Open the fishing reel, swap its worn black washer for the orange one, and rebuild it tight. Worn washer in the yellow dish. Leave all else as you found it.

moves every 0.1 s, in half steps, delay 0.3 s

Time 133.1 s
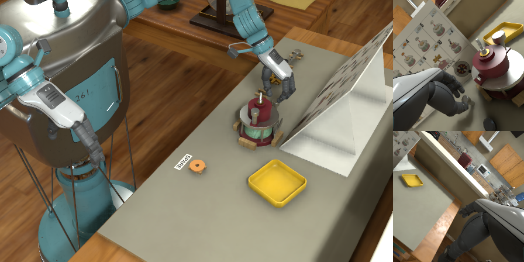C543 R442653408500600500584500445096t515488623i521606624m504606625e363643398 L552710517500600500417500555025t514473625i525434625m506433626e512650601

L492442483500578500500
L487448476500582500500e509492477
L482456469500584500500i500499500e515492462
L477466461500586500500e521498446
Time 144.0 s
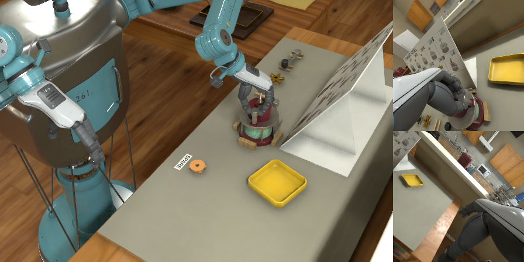C543 R442653408500600500584500445096t515488623i521606624m504606625e363643398 L534699485500600500403500476013t514469624i524440625m506440625e515644549

hold
L498500500500502500500t502486496i498508497m500508496
L500500500500512500500t501495499i499503499m500503499
L500498500500550500500t500501500i500499500m500499500
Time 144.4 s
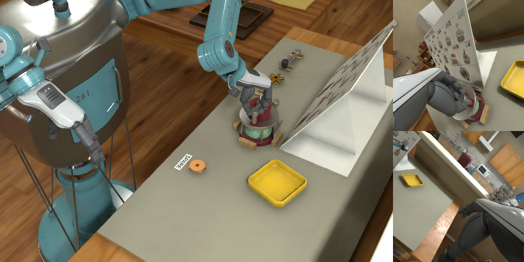C543 R442653408500600500584500445096t515488623i521606624m504606625e363643398 L534699485500600500411500455013t515468624i524440625m506440625e514642546

L500498500500590500500t500501500
L500496500500610500500t500502500i500499500m500498500e520502597
L500496500500614500500t500502500i500498500m500498500
L500496502500614500500t499503500i500497500m500496500
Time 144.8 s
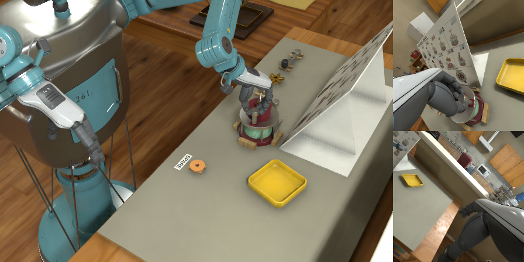C543 R442653408500600500584500445096t515488623i521606624m504606625e363643398 L534699485500600500401500488017t515470624i524438626m506439626e516642555

L500498502500612500500e507526590
L502500502498604502500t500500499
L502498500498596502500t500499500i500498500m500498500
L502500500498592502500
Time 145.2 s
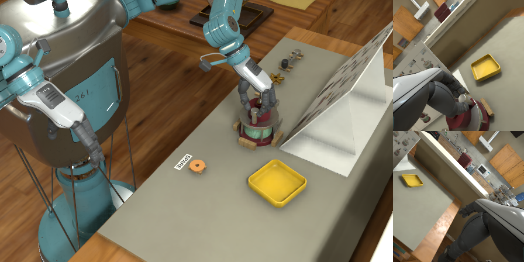C543 R442653408500600500584500445096t515488623i521606624m504606625e363643398 L534698485500600501424500565023t514473624i524436626m506435626e518645574

L502502500500592500500t500500501
L504502501500592500500e511550479
L502502498500598500500e512560453
L502506500500606500500
